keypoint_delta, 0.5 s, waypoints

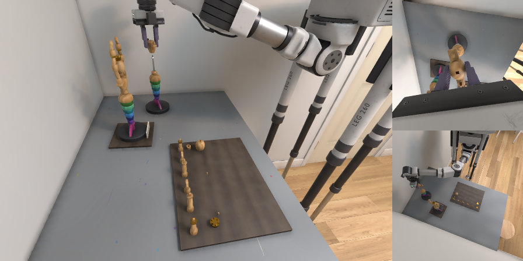R -179 187 832, 0 100 0, 87 0 50, 34. Base. Camera 495, 2 60 80, 100 -3 0

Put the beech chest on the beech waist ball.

R501529498505500506493499499 B500500500
